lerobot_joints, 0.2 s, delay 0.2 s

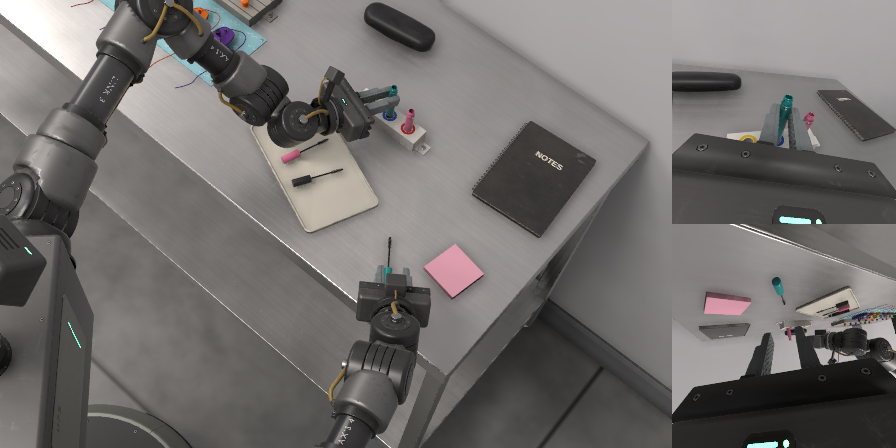R joints 96 -1 -100 68 -26 14 -89, 618 210 953, 14 81 -57, -99 16 -1, 30. L joints -58 119 19 104 13 -56 -61, 649 582 940, 88 42 -21, 43 -90 0, 14. Torso joints 619. Camera 408 -462 2326, 8 49 -87, 100 -7 5
{"right_j1.pos": 96.2, "right_j2.pos": -1.5, "right_j3.pos": -100.3, "right_j4.pos": 68.0, "right_j5.pos": -26.4, "right_j6.pos": 14.4, "right_j7.pos": -88.7, "right_grip.pos": 28, "left_j1.pos": -57.6, "left_j2.pos": 118.5, "left_j3.pos": 18.9, "left_j4.pos": 104.1, "left_j5.pos": 12.9, "left_j6.pos": -56.3, "left_j7.pos": -60.8, "left_grip.pos": 13, "t1.pos": 618.9}

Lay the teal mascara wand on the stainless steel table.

{"right_j1.pos": 99.9, "right_j2.pos": 1.8, "right_j3.pos": -98.3, "right_j4.pos": 71.8, "right_j5.pos": -28.8, "right_j6.pos": 15.7, "right_j7.pos": -86.7, "right_grip.pos": 28, "left_j1.pos": -58.3, "left_j2.pos": 118.8, "left_j3.pos": 18.7, "left_j4.pos": 103.7, "left_j5.pos": 13.7, "left_j6.pos": -56.3, "left_j7.pos": -60.8, "left_grip.pos": 0, "t1.pos": 618.9}
